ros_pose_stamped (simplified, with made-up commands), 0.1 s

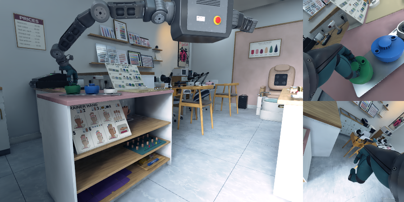R 544 -333 1260, 1 0 -100, 100 -1 1, 11, tips 17 29 107, 17 65 108, 7 44 74, -10 40 66. L 268 788 880, 0 1 -100, -95 32 0, 31, tips 16 -22 125, 24 -67 126, 6 -67 125, -11 -44 55. Base. Camera -900 531 916, 96 -25 -15, -25 -97 0
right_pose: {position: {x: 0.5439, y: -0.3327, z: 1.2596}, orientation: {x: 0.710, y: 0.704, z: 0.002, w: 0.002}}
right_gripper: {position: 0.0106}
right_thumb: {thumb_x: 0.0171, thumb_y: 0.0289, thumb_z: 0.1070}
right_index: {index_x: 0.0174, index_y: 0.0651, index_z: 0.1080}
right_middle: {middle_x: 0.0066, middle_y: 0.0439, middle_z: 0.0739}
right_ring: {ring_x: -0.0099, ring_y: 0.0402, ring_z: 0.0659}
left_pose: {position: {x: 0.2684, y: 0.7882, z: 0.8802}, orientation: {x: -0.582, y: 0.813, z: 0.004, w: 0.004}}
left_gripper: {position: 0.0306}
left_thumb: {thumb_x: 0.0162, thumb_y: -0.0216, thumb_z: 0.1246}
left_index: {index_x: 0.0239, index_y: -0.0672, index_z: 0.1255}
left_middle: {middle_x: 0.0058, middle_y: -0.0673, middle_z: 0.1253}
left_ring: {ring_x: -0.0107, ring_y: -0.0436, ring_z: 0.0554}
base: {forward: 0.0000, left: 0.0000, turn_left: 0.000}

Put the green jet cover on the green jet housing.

right_pose: {position: {x: 0.5440, y: -0.3326, z: 1.2595}, orientation: {x: 0.710, y: 0.704, z: 0.002, w: 0.002}}
right_gripper: {position: 0.0108}
right_thumb: {thumb_x: 0.0172, thumb_y: 0.0283, thumb_z: 0.1068}
right_index: {index_x: 0.0179, index_y: 0.0649, index_z: 0.1082}
right_middle: {middle_x: 0.0065, middle_y: 0.0435, middle_z: 0.0735}
right_ring: {ring_x: -0.0099, ring_y: 0.0403, ring_z: 0.0653}
left_pose: {position: {x: 0.2691, y: 0.7889, z: 0.8800}, orientation: {x: -0.582, y: 0.813, z: 0.004, w: 0.005}}
left_gripper: {position: 0.0366}
left_thumb: {thumb_x: 0.0162, thumb_y: -0.0176, thumb_z: 0.1245}
left_index: {index_x: 0.0229, index_y: -0.0727, index_z: 0.1255}
left_middle: {middle_x: 0.0058, middle_y: -0.0718, middle_z: 0.1252}
left_ring: {ring_x: -0.0108, ring_y: -0.0436, ring_z: 0.0554}
